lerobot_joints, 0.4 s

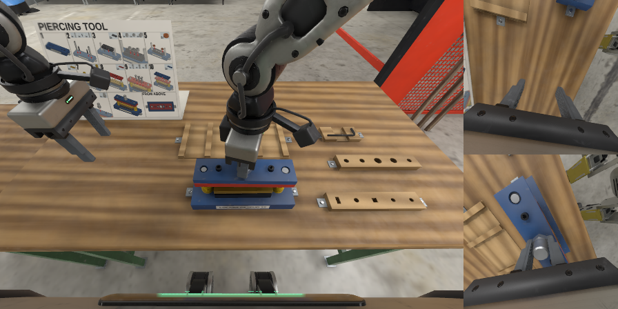R joints 148 -4 -139 119 -30 37 168, 318 -27 989, 0 0 -100, -96 27 0, 27. L joints 115 71 -108 122 -80 91 -40, 359 290 1013, 0 0 -100, -100 0 0, 62. Torso joints 419. Base. Head 0 52. Camera 115 0 1285, 62 0 -79, 0 -100 0
{"right_j1.pos": 147.9, "right_j2.pos": -3.7, "right_j3.pos": -139.1, "right_j4.pos": 119.0, "right_j5.pos": -30.4, "right_j6.pos": 37.4, "right_j7.pos": 168.4, "right_grip.pos": 25, "left_j1.pos": 114.9, "left_j2.pos": 70.9, "left_j3.pos": -108.1, "left_j4.pos": 121.9, "left_j5.pos": -80.4, "left_j6.pos": 90.5, "left_j7.pos": -40.2, "left_grip.pos": 56, "t1.pos": 418.9, "forward.pos": 0.0, "left.pos": 0.0, "turn_left.pos": 0.0, "pan.pos": 0.1, "tilt.pos": 52.0}

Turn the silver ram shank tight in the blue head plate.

{"right_j1.pos": 149.9, "right_j2.pos": -6.2, "right_j3.pos": -140.9, "right_j4.pos": 119.2, "right_j5.pos": -24.8, "right_j6.pos": 35.7, "right_j7.pos": 172.6, "right_grip.pos": 0, "left_j1.pos": 114.9, "left_j2.pos": 71.0, "left_j3.pos": -108.1, "left_j4.pos": 121.9, "left_j5.pos": -80.4, "left_j6.pos": 90.5, "left_j7.pos": -40.2, "left_grip.pos": 56, "t1.pos": 418.7, "forward.pos": -0.1, "left.pos": 0.0, "turn_left.pos": 0.0, "pan.pos": 0.1, "tilt.pos": 52.0}
